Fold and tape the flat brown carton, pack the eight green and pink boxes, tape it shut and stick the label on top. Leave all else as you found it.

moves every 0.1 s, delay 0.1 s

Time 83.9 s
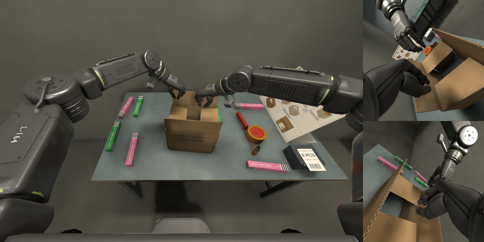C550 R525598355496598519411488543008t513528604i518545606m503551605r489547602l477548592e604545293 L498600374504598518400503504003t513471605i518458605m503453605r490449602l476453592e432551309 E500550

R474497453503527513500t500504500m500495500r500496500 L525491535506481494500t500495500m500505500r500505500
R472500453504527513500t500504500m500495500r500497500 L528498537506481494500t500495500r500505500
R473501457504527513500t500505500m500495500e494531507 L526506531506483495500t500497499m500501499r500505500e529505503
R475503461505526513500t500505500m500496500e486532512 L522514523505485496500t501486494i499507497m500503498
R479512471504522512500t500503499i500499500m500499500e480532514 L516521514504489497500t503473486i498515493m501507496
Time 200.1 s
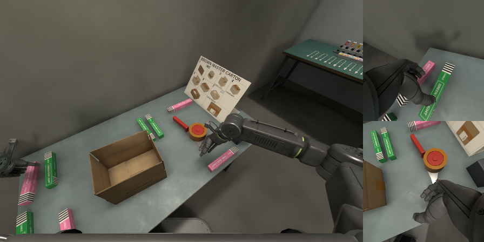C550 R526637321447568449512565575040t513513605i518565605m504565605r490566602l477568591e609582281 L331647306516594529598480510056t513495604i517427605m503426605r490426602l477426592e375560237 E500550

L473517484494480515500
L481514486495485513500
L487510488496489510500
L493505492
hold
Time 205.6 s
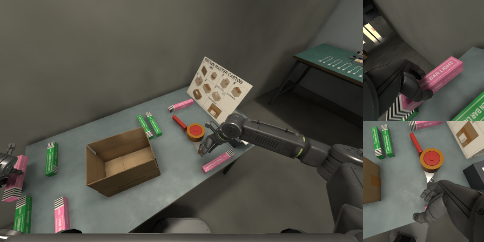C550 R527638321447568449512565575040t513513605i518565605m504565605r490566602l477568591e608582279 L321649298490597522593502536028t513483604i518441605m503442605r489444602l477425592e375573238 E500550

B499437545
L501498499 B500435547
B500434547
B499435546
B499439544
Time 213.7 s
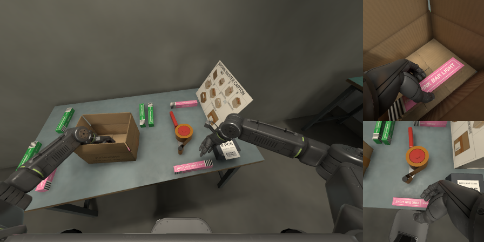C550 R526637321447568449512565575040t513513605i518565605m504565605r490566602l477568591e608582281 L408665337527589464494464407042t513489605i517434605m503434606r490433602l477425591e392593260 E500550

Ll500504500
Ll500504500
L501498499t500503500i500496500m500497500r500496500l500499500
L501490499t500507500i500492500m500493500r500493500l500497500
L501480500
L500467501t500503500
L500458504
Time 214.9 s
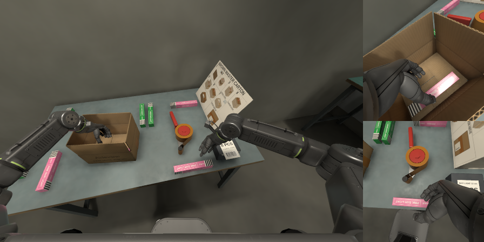C550 R526638321447568449512565575040t513513605i518565605m504565605r490566602l477568591e608582281 L408640340526590465494465406056t513495605i517427605m503427605r490426602l477426592e386584260 E500550

L500429489508500500500
L500436473507500500500
L500448461505500500500
L501467459
L502483466
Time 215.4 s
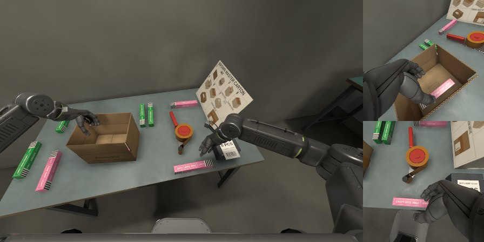C550 R526637320447568449512565575040t513513605i518565605m504565605r490566602l477568591e608582281 L408612334526593475495475403056t513495605i517427605m503427605r490426602l477426592e377568249 E500550

L502494479
L501498490
hold
hold
hold
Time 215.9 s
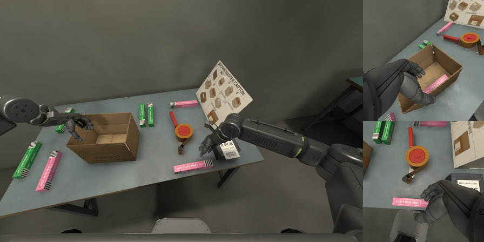C550 R526638321447568449512565575040t513513605i518565605m504565605r490566602l477568591e608582281 L408608326526593475495476403056t513495605i517427605m503427605r490426602l477426592e374554242 E500550

hold
hold
B502501496
B509504485
B518508469
B527511454
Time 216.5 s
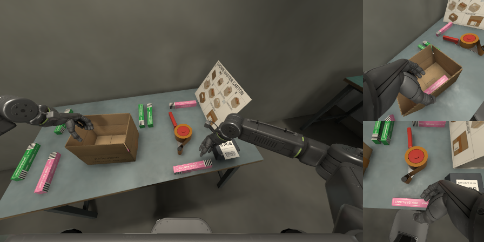C550 R526637321447569450512565575040t513513605i518565605m504565605r490566602l477568591e608583282 L408608326526593475495476403056t513495605i517427605m503427605r490426602l477426592e374554244 E500550

B534513443
B538515436
B540516432
B540515433
B537514438
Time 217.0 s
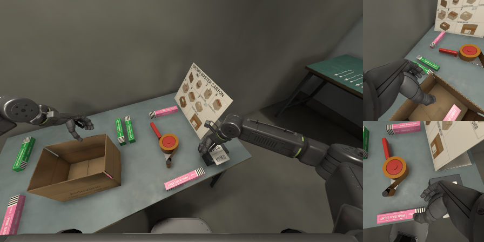C550 R526638321447568449512565575040t513513605i518565605m504565605r490566602l477568591e609582281 L408608326526593475495475403056t513495605i517427605m503427605r490426602l477426592e375554242 E500550

B531512447
B523509459
B514506475
hold
hold
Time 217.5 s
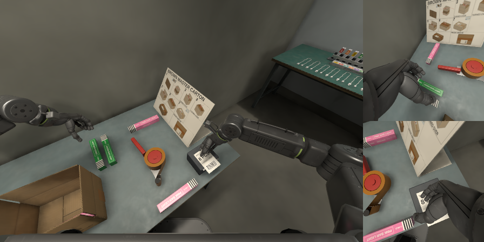C550 R526638320447568449512565575040t513513605i518565605m504565605r490566602l477568591e609582279 L408608325526593475495475403056t513495605i517427605m503427605r490426602l477426592e375553240 E500550

hold
hold
hold
hold
hold
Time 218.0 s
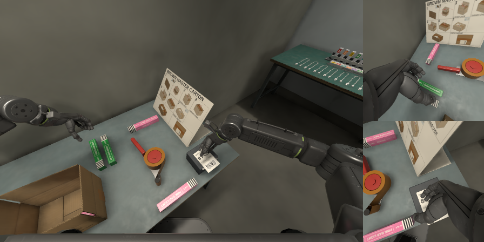C550 R526637321447568449512565575040t513513605i518565605m504565605r490566602l477568591e608582281 L408608326526593475495476403056t513495605i517427605m503427605r490426602l477426592e374554242 E500550

hold
L501500498
L500506501502504501500
L498514504504510501500
L496524507506517502500
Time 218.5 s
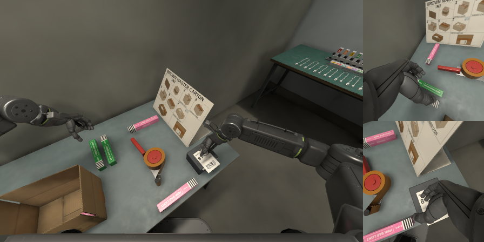C550 R526637321447568449512565575040t513513605i518565605m504565605r490566602l477568591e608582281 L408609326525593475494476403056t513495605i517427605m503427605r490426602l477426592e374555243 E500550

L495533509508523502500
L495540511509526503500
L494543512511528503500
L494544512511529503500
L493544512511530504500
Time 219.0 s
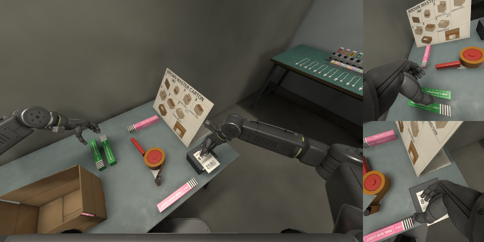C550 R526637321447568449512565575040t513513605i518565605m504565605r490566602l477568591e608582281 L405621330516596479466485407056t513495605i517427605m503427605r490426602l477426592e377568246 E500550

L493544512511530504500
L493544513512530504500
L494543512511529504500
L494540511511527504500
L496532509509522503500
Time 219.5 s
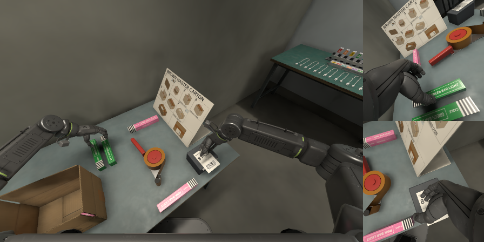C550 R526637321447568449512565575040t513513605i518565605m504565605r490566602l477568591e608582281 L401643337504600492426497433056t513495605i517427605m503427605r490426602l477426592e385585255 E500550

L497523506506517502500
L499512503504510502500
L500505500
hold
hold
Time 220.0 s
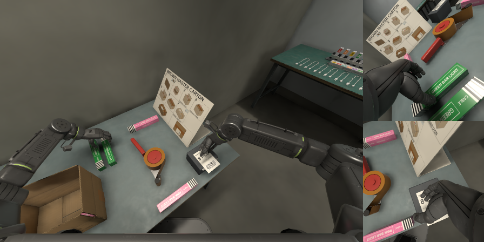C550 R526638320447568449512565575040t513513605i518565605m504565605r490566602l477568591e608582281 L400653340500600500412500452056t513495605i517427605m503427605r490426602l477426592e391591261 E500550

hold
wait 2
L501507499
L501517498
L501525498
L501528499
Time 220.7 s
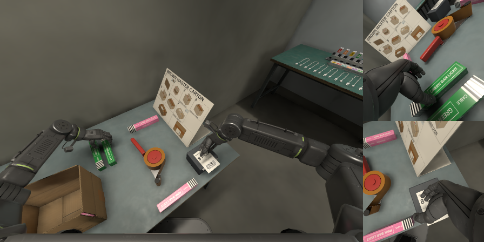C550 R526637321447568449512565575040t513513605i518565605m504565605r490566602l477568591e608582281 L400656340500600500412500452056t513495605i517427605m503427605r490426602l477426592e392592262 E500550

L501526499
L501522499
L501513498
Lt500500499
L501501499
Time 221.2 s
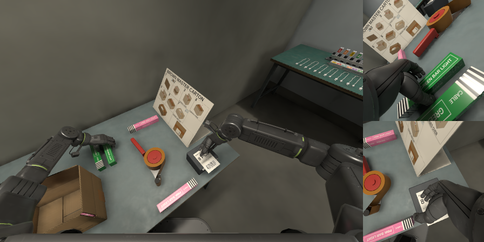C550 R526637320447568449512565575040t513513605i518565605m504565605r490566602l477568591e608582281 L400667340500600500412500452056t513495605i517427605m503427605r490426602l477426592e397596265 E500550

Li500503500m500503500r500503500l500502500
Lt500495500i500505500m500505500r500505500l500505500
Lt500494500m500505500r500505500l500505500
Li500505500m500505500r500505500l500505500
Lt500495500i500505500m500505500r500505500l500505500
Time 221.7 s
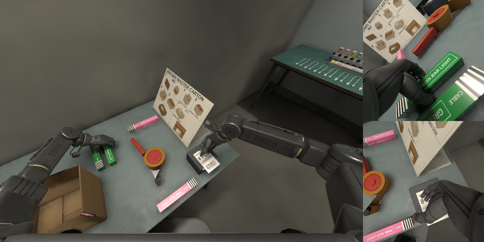C550 R526638321447568449512565575040t513513605i518565605m504565605r490566602l477568591e608582281 L400667340500600500412500452048t513491604i517431605m503431606r490431602l477431592e398596265 E500550

Lt500496500i500505500m500506500r500505500l500505500
Lt500496500i500505500m500506500r500505500l500505500
Lt500496500i500505500m500506500r500505500l500505500
Lt500496500i500505500m500506500r500504500l500505500
Lt500496500i501505500m500506500r500505500l500505500
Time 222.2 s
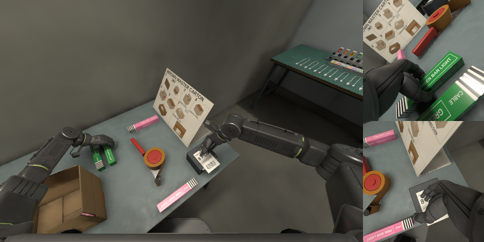C550 R526637321447568449512565575040t513513605i518565605m504565605r490566602l477568591e608582281 L400667340500600500412500452033t513485604i517438605m503440606r490438602l477439592e398596265 E500550

Lt500501500i501505500m500501499r500504500l500505500
Lt500495499i500502499m500501499r500506500
Lt501489498i499503499m501502499
Lt501484497i499504499m501504499r500502500
Li500505499
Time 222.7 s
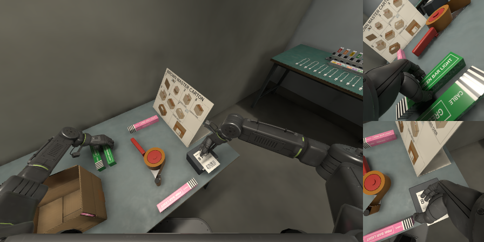C550 R526637321447568449512565575040t513513605i518565605m504565605r490566602l477568591e608582281 L400667340500600500412500452030t513484604i518441605m503442605r490444602l477445592e398596265 E500550

Li500507498m500505498r500502499l500501500
hold
hold
L501489499m500505499
L501476499
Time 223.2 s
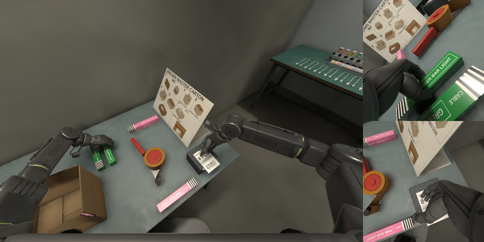C550 R526637321447568449512565575040t513513605i518565605m504565605r490566602l477568591e608582281 L400667340500600500412500452028t514483604i517442605m503443605r489444602l477446592e398596265 E500550

L501455498
L501438496e473474483
L503426495e471467483
L505422493
L507427491
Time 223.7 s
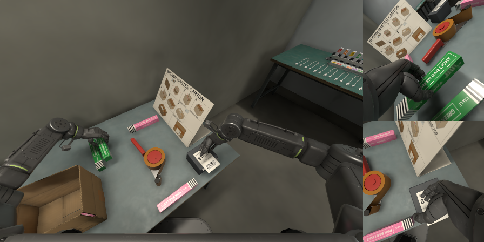C550 R526637320447568449512565575040t513513605i518565605m504565605r490566602l477568591e609582281 L400648339499600501412500452028t514483604i517442605m503443605r489444602l477446592e389588259 E500550

L508434488t499486497i500506499
L513442482
L518448474
L524457465
L528466459
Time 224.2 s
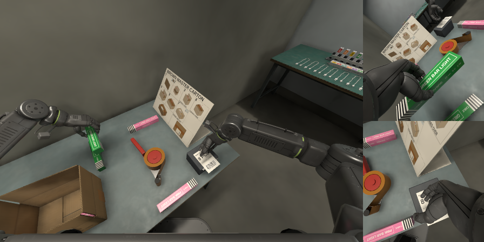C550 R526638320447568449512565575040t513513605i518565605m504565605r490566602l477568591e608582281 L404620333499600501412500452028t513483604i517441605m503443605r489444602l477446592e379573250 E500550

L532473455
L534477454e495409481
L534479455e503416484
L531481457e509433485
L524485465
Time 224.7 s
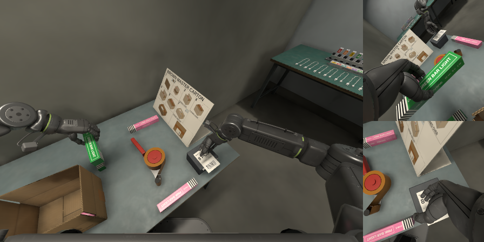C550 R526638321447568449512565575040t513513605i518565605m504565605r490566602l477568591e608582281 L418608316499600501412500452028t513483604i517441605m503443605r489444602l477446592e375540240 E500550

L517489474
L509494485
L504497493
hold
Lt498486497
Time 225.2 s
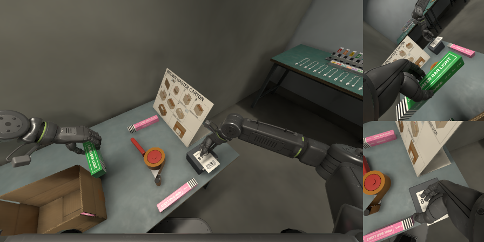C550 R526637321447568449512565575040t513513605i518565605m504565605r490566602l477568591e608582281 L425604305500600501412500452028t513483604i517441605m503443605r489444602l477446592e377527235 E500550

hold
hold
B500499505
B500499513
B500498522
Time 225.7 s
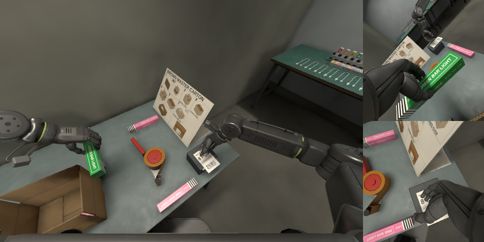C550 R526637321447568449512565575040t513513605i518565605m504565605r490566602l477568591e608582281 L425603305500600500412500452028t512483604i517442605m503443605r489444602l477446592e377527235 E500550

B501497531
B501496540
B501495548
B501494555
B501494562
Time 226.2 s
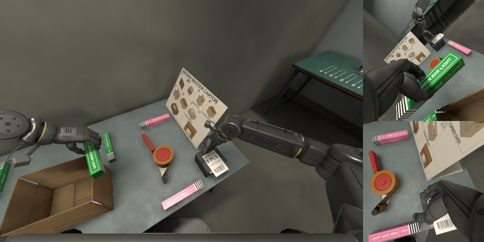C550 R526638321447568449512565575040t513513605i518565605m504565605r490566602l477568591e608582281 L425604305500600500412500452028t512483604i517442605m503443605r489444602l477446592e377527235 E500550

B502493568
B502493572
B502492576
B502492578
B502492580
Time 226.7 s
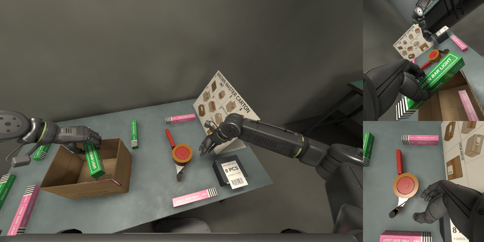C550 R526638321447568449512565575040t513513605i518565605m504565605r490566602l477568591e608582281 L425604305500600500412500452028t512483604i517442605m503443605r489444602l477446592e377527235 E500550

B502492581
B502492580
B502492578
B501493576
B501493572
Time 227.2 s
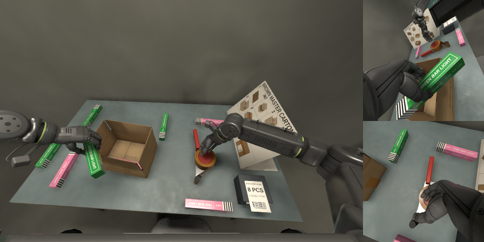C550 R526637321447568449512565575040t513513605i518565605m504565605r490566602l477568591e608582281 L425604305500600500412500452028t512483604i517442605m503443605r489444602l477446592e378527235 E500550

Lt500486497r501503499 B502493567
B502494562
B501495555
B501495547
B501496540
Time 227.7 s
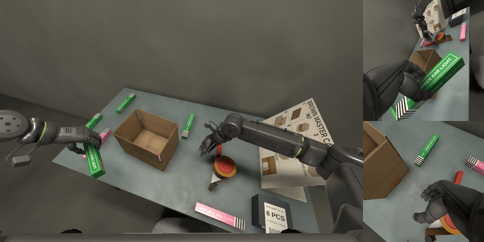C550 R526638321447568449512565575040t513513605i518565605m504565605r490566602l477568591e607582283 L425603305500600500412500452028t513483604i517442605m503443605r490444602l477446592e377527232 E500550

B501497532
B500498522
B500498513
hold
hold
